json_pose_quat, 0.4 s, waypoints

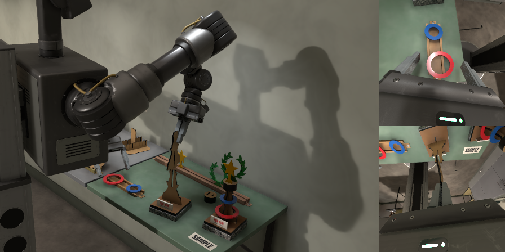R 408 -114 257, -48 -21 -85, 41 -91 0, 4. L 308 142 52, -4 -68 -73, -100 6 0, 101. Base. Camera -346 -1138 817, 57 73 -37, 80 -59 6
{"right": {"position": [0.408, -0.114, 0.257], "rotation": [0.055, 0.942, 0.200, -0.266], "gripper": 0.004}, "left": {"position": [0.308, 0.142, 0.052], "rotation": [0.266, 0.636, -0.680, 0.252], "gripper": 0.101}, "base": [0.000, 0.000, 0.000]}

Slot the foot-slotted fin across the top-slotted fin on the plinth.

{"right": {"position": [0.408, -0.115, 0.188], "rotation": [0.058, 0.942, 0.199, -0.263], "gripper": 0.000}, "left": {"rotation": [0.265, 0.637, -0.679, 0.252]}}
